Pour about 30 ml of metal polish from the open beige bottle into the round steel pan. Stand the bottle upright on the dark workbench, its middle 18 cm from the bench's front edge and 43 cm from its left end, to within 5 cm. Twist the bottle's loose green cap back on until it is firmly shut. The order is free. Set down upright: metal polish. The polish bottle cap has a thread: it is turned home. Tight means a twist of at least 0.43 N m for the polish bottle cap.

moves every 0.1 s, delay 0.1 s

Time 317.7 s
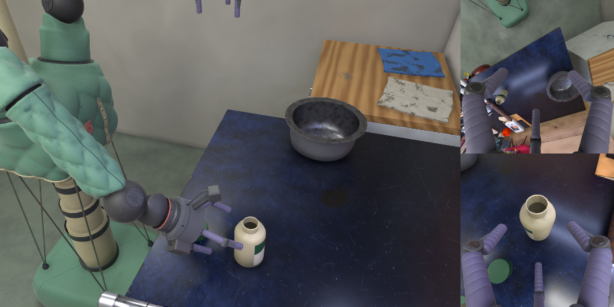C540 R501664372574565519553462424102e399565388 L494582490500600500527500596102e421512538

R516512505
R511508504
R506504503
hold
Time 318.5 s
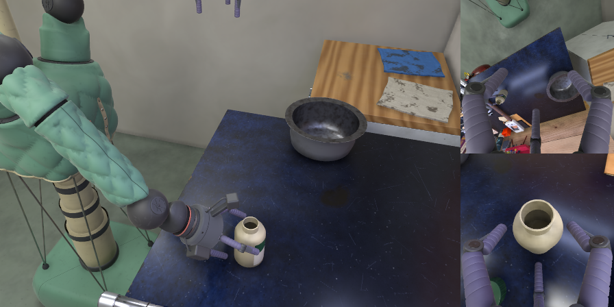C540 R508669374574565519553462424102e403570389 L494582490500600500527500596102e420512538

R499498501
hold
hold
hold
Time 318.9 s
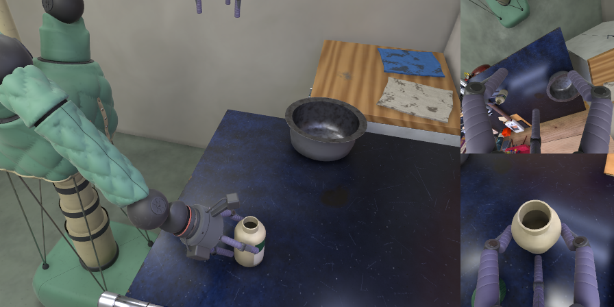C540 R508669374574564519553462424078e403570388 L494582490500600500527500596102e421512538

hold
R499499502500500500494
hold
hold
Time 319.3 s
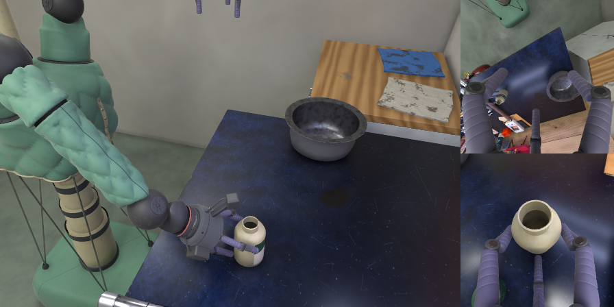C540 R508669374574564519553462424078e403570389 L494582490500600500527500596102e421512538

hold
hold
hold
R499491501
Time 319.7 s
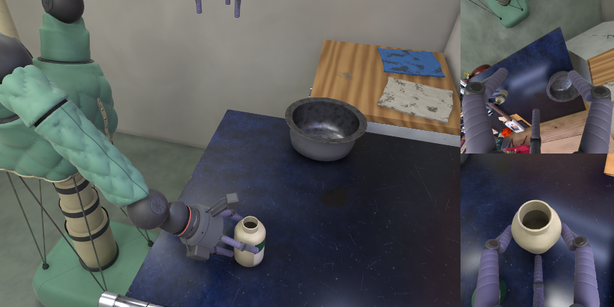C540 R508669374574564519552462424078e403570389 L494582490500600500527500596102e421512538

R499483501
R500469501
R499461501
R499462501
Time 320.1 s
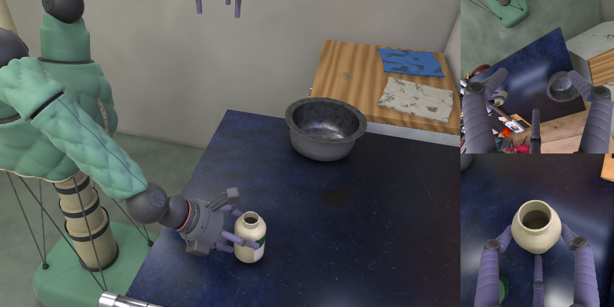C540 R508662374574565519553462424078e402564389 L494582490500600500527500596102e420512538

R499469501
R499481501
hold
hold
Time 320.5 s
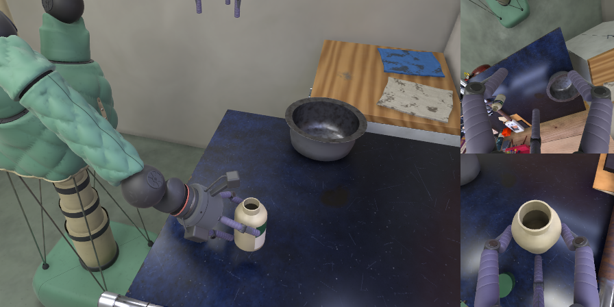C540 R508654374574565519553462424078e400559390 L494582490500600500527500596102e421512538

hold
R502494507501501500500
R505489514502501500500
R510482523504502500500
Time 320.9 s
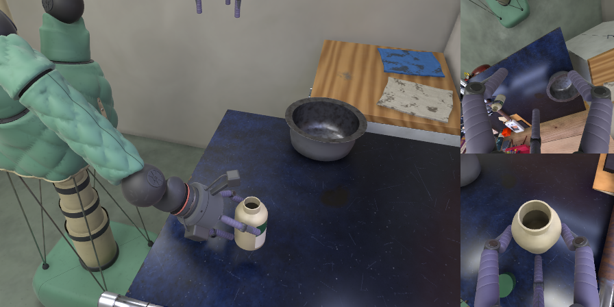C540 R508653376574565519552463423078e401557390 L494582490500600500527500596102e421512538

R514477531506502501500
R518471539508503501500
R522466546509504502500
R525464551509504502500
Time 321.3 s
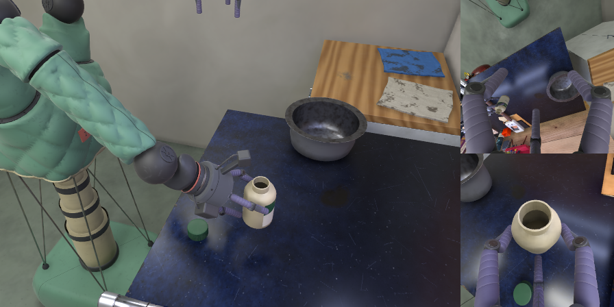C540 R514645387574564522550471418078e403551395 L494582490500600500527500596102e421512538

R526465553510504502500
R526471554510504501500
R526476555511504501500
R527484557510504500500
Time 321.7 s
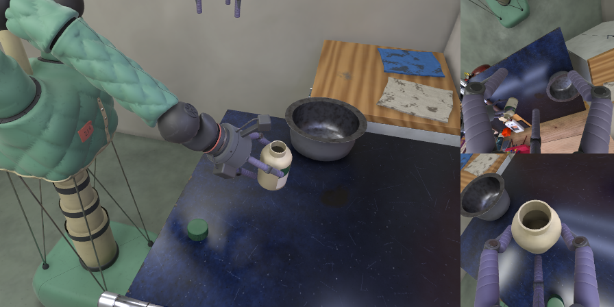C540 R524635406573563526546482413078e407546403 L494582490500600500527500596102e421512538

R528489559510504500500
R529493560510504500500
R529496560510504501500
R530497560510504501500
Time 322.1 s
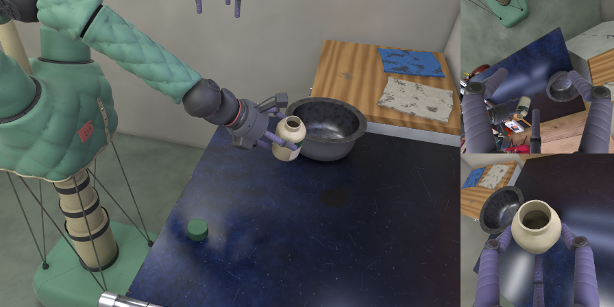C540 R534632427574561530542493410078e415547412 L494582490500600500527500596102e420512538

R530497560510504500500
R529497560511504500500
R529497560511504500500
R529497559511504500500
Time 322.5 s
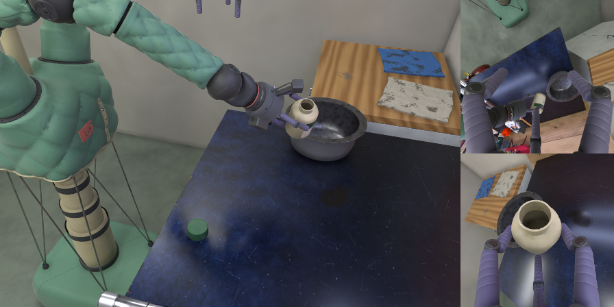C540 R544632448574558533538505407078e423552423 L494582490500600500527500596102e420512538

R529497559510504499500
R529497559510504499500
R529498559510504499500
R529499559512505499500
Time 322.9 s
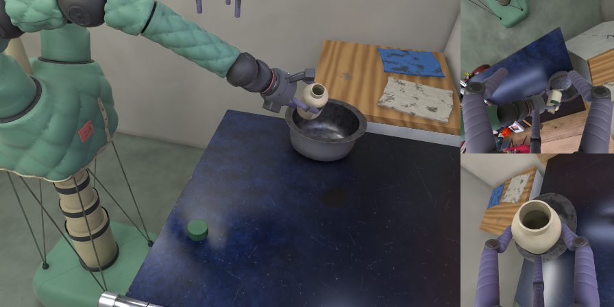C540 R553632466576554536534515407078e429557431 L494582490500600500527500596102e420512539

R529502559514505499500
R529505558516506498500
R528508556518507498500
R523509546520506497500
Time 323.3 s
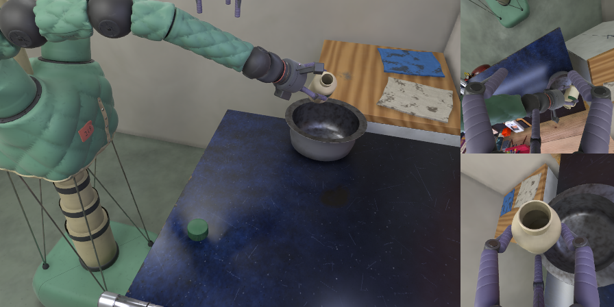C540 R565634489579547540527533409078e437572448 L494582491500600500527500596102e420512539

R516507535522505497500
R508505519523503497500
R502503509523501497500
R499503502523500496500
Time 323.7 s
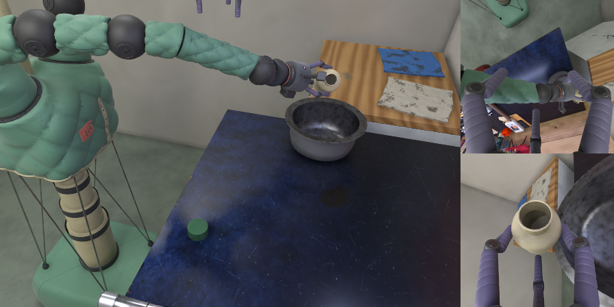C540 R570638499581534547524555420078e438588455 L494582491500600500527500596102e420512539

R498503500522500496500
R497505499520500497500
R497503499518500497500
R497503499515500498500
